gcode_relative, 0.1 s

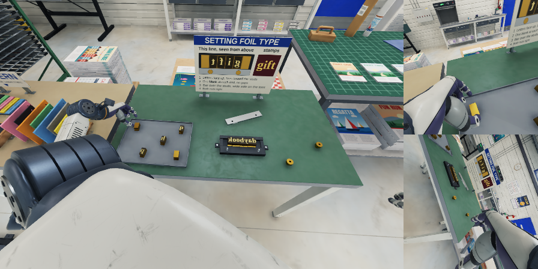R 469 -340 209, 41 -12 -91, 48 87 10, 96, tips 15 -12 123, 21 106 124, 4 106 125, -13 107 122, -28 104 102. L 323 617 64, 27 -36 -89, -79 -61 1, 30, tips 14 -16 124, 15 -78 126, 7 -44 74, -10 -40 66, -21 -39 59. Base. Head 37 54. Camera 108 44 649, 47 36 -81, 60 -80 0

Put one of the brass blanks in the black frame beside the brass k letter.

T2 G91 G1 X-0.3 Y0.6 Z-1.6
